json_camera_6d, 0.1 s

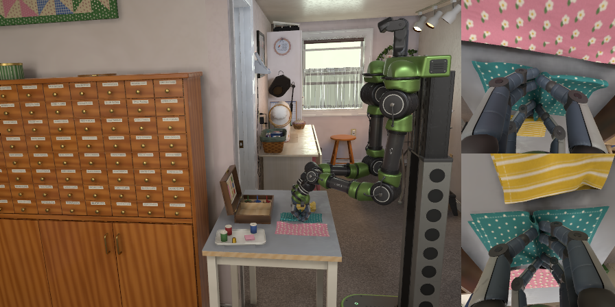R 370 311 1999, 6 99 14, 99 -4 -16, 0, tips 0 -9 145, 12 9 146, -12 6 147. L 359 330 1927, 8 95 30, -99 4 16, 0, tips 0 6 142, 12 -7 145, -12 -7 145. Base. Camera 1595, -4 -97 -23
{"right": {"position": [0.370, 0.311, 1.999], "rotation": [0.149, -0.149, 0.978, 0.987, -0.041, -0.156], "gripper": 0.000, "thumb": [0.000, -0.009, 0.145], "index": [0.012, 0.009, 0.146], "middle": [-0.012, 0.006, 0.147]}, "left": {"position": [0.359, 0.330, 1.927], "rotation": [-0.143, 0.313, -0.939, -0.986, 0.036, 0.162], "gripper": 0.000, "thumb": [0.000, 0.006, 0.142], "index": [0.012, -0.007, 0.145], "middle": [-0.012, -0.007, 0.145]}, "base": [0.000, 0.000, 0.000]}

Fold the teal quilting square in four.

{"right": {"position": [0.360, 0.291, 1.997], "rotation": [0.149, -0.150, 0.977, 0.987, -0.041, -0.157], "gripper": 0.000, "thumb": [0.000, 0.007, 0.138], "index": [0.012, -0.003, 0.142], "middle": [-0.012, -0.007, 0.141]}, "left": {"position": [0.349, 0.309, 1.923], "rotation": [-0.143, 0.313, -0.939, -0.986, 0.036, 0.162], "gripper": 0.000, "thumb": [0.000, -0.001, 0.139], "index": [0.012, 0.000, 0.142], "middle": [-0.012, 0.000, 0.142]}, "base": [0.000, 0.000, 0.000]}
